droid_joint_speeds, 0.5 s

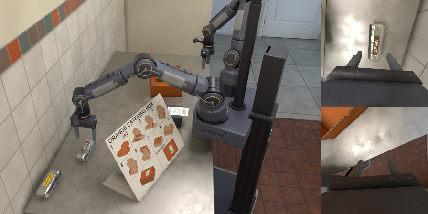R joints 19 3 -9 130 -27 41 -7, 279 -348 162, 0 0 -100, 0 -100 0, 70. L joints 21 57 -28 49 8 65 69, 553 532 91, 0 0 -100, 96 28 0, 74. Torso joints 557. Base. Camera -285 1430 1046, 37 -75 -55, -89 -45 2

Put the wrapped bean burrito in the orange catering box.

[0.00, 0.00, 0.00, 0.00, 0.00, 0.00, 0.00, 0.37, 0.11, 0.20, 0.02, -0.14, 0.03, -0.08, -0.01, 0.33, 0.000, 0.000, 0.000, 0.000]
